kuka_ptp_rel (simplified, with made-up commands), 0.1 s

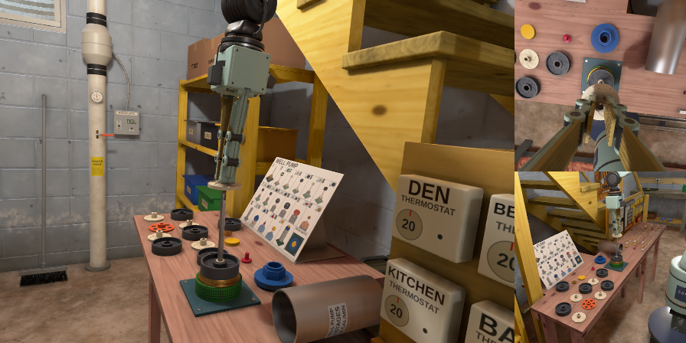R joints 75 10 118 2 56 14, 175 -507 279, 0 9 -100, -100 0 0, 16. Torso joints 14. Camera -472 -287 386, 90 -41 -15, -40 -91 7

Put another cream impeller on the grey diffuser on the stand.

PTP_REL {A1 -0.10, A2 0.29, A3 0.70, A4 0.03, A5 -1.04, A6 0.06}
GRIP(9.2)
